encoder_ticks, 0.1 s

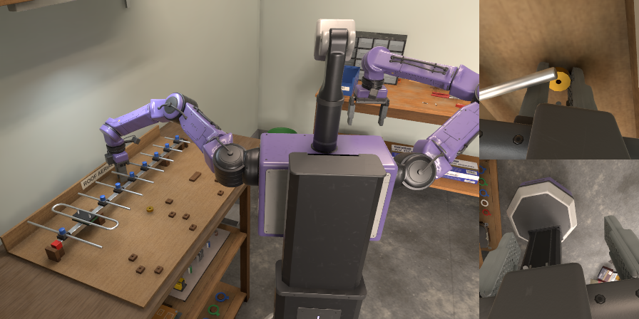R joints 151 51 60 117 -12 -114 95, 381 -188 300, 0 0 -100, 0 -100 0, 94. L joints 113 34 -52 59 62 -73 77, 392 717 27, 0 0 -100, 76 65 0, 24. Torso joints 645. Base. Camera -814 158 859, 85 6 -52, 7 -100 -1
3763,2631,2733,3380,1912,746,3128,94,3332,2436,1455,2717,2759,1215,2926,24,645,0,0,2048

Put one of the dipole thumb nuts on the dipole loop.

3763,2632,2733,3380,1912,745,3128,94,3341,2424,1436,2727,2773,1202,2925,0,645,0,0,2048
